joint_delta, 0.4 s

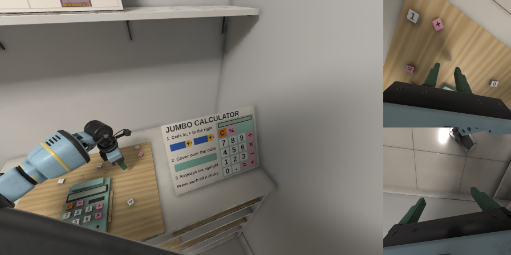R joints -3 28 -50 53 -163 22 -102, 40 -338 445, 1 0 -100, 62 79 0, 110. L joints 42 54 -37 91 -117 85 -21, 456 408 861, 8 -8 -99, -68 -74 1, 36. Torso joints 504. Base. Head 12 41. Camera 114 18 1438, 74 16 -66, 21 -98 0

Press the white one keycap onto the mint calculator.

L583390511350394510813500 B500500500
